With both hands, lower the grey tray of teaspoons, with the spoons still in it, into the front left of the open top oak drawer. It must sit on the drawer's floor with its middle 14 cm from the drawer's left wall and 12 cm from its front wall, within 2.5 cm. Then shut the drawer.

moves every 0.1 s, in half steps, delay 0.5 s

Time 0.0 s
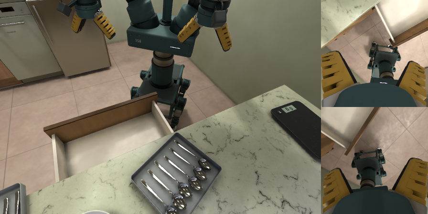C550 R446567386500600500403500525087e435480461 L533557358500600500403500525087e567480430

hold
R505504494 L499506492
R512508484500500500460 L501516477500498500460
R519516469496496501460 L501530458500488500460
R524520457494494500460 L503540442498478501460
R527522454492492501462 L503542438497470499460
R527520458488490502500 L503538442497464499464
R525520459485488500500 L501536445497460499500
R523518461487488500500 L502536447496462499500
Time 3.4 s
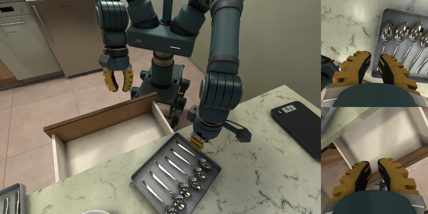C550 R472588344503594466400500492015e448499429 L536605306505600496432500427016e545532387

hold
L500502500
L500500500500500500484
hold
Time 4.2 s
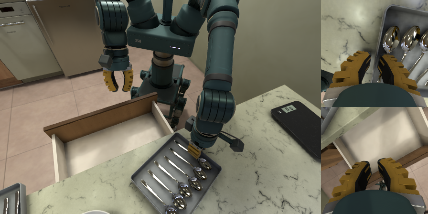C550 R472588344503594466400500492015e448499429 L536614305505600496432500427016e545537386

R501500497
R505502490 L501502504500506500500
R511506482 L505502509500512500500
R520512471 L509502516500520500500
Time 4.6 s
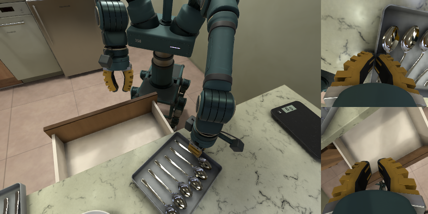C550 R472588344503594466400500492015e448499429 L536614305505600496432500427000e545537386

R528514462 L511502522500528500500
R532516454 L512502524500532500500
R534518449 L512502525500536500500
R535520445 L512502524500538500500
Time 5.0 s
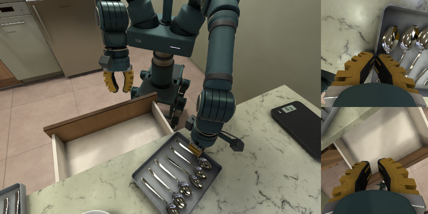C550 R473589342503594466400500492015e449501428 L536614306505600495429500430000e546535387

R535522445 L509502522500538500500
R532524448 L507502521502536499500
R530528449 L505502522502538499500
R527532454 L502502520500536500500
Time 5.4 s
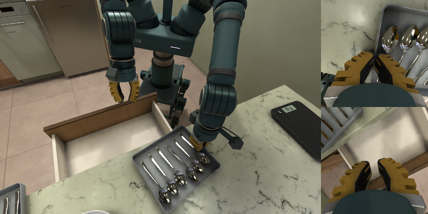C550 R479592332503594466400500492015e454509421 L539614311503600494415500447000e550528389

R521534462 L501502516500530500500
R512530473 L500502513500524500500
R503524484 L501502508500516500500
R500514494 L501502504500510500500
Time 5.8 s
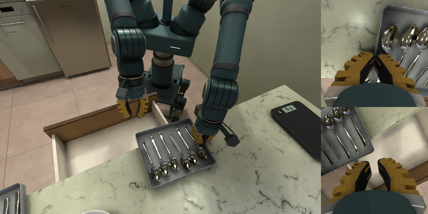C550 R486597321503594467400500492015e462522413 L540614315502600493404500473000e553523390

L501502502
hold
hold
R503510495500498500500
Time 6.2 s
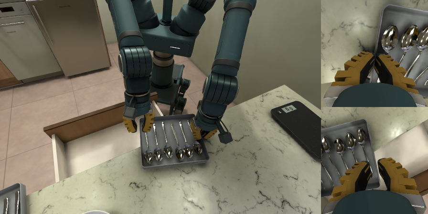C550 R489603315503594466400500492015e466533409 L540614318501600493400500490000e556520392

R503522491
R505532488
R503532489
R503528491
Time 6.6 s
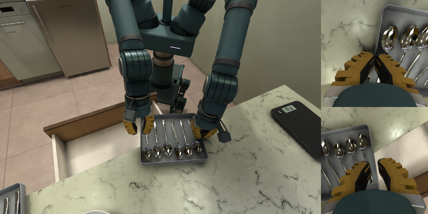C550 R489604315503594466400500492015e466533409 L540614319500600493400500492000e556520392

R501522491
R499518492
R500516494
hold
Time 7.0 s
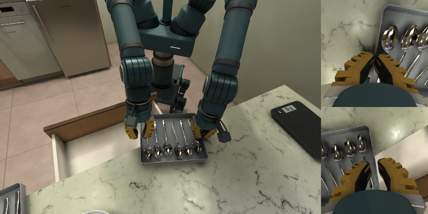C550 R490610313503594466400500491015e468540407 L540614319501600493400500492000e556520392

hold
R500500500
R500500500500498500484
hold
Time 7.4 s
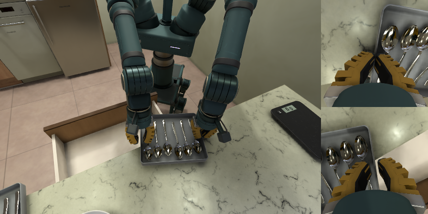C550 R490614311503594466400500491015e469545407 L540614319501600493400500492000e556520392

hold
hold
hold
hold
R500500500 L499498498
